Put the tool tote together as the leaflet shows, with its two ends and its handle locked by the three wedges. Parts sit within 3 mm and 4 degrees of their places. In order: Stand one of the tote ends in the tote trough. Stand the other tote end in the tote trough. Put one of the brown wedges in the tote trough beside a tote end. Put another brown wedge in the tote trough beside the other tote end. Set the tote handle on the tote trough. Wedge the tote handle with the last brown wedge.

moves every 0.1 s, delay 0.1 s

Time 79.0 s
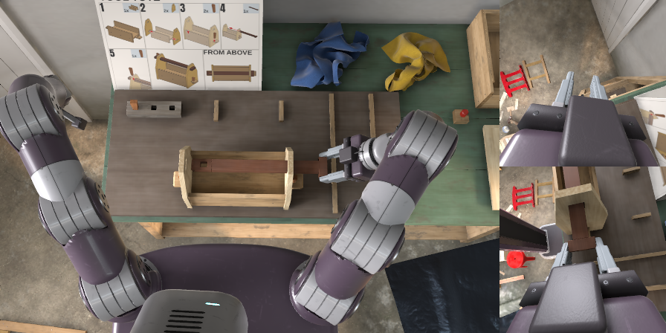C573 R539804339435576500500500600047e563695317 L364803372450585514551516585034e409697328

R496499500500500500500
R493498500
R491498499500500500500
R490499499
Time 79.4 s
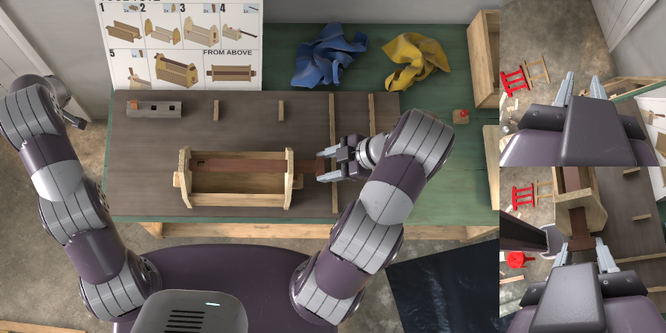C573 R536803339436577500500500600047e561695317 L364803372450585514551516585034e409697328

R488499499500500500500
R484499500
R481498500
R480499500
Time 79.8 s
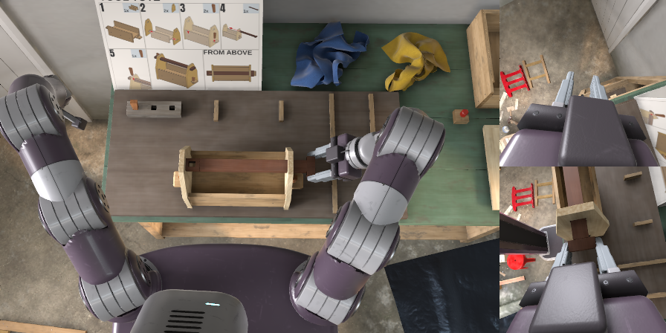C573 R531804339436577500500500600047e558694318 L364803372450585514551516585034e409697328

R482499500
R487499499
R492498499
hold
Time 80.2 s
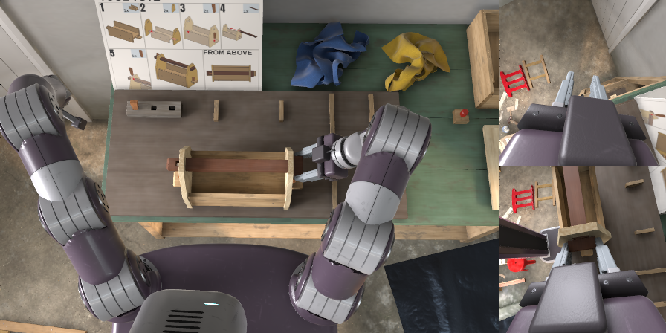C573 R523803339436577500500500600047e553693319 L364803372450585514551516585034e409697328

R499499499
hold
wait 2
R500499499500500500521
hold
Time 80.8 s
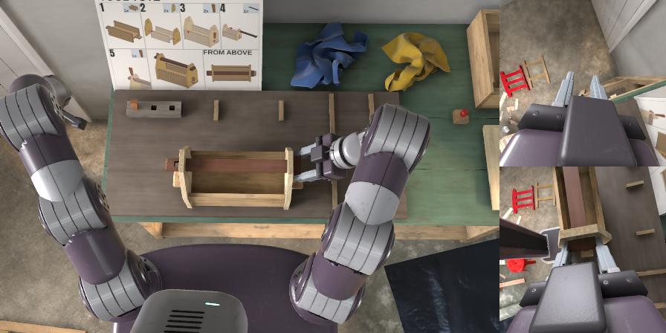C573 R523803339436577500500500600047e553693319 L364803372450585514551516585034e409697328

hold
hold
R502498499
R504494499
R508489499
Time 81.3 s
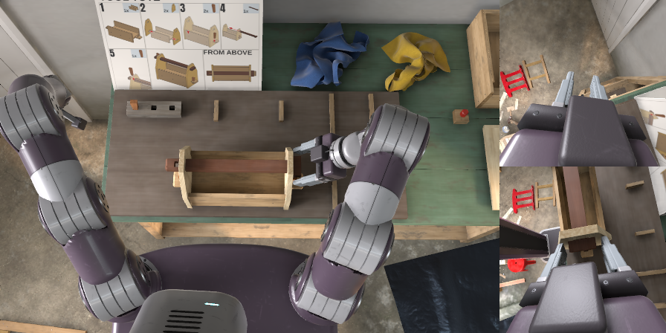C573 R523803339436577500500501600068e553693319 L364803372450585514551516585034e409697328

R511486498
R512486498
R511487498
R508491499
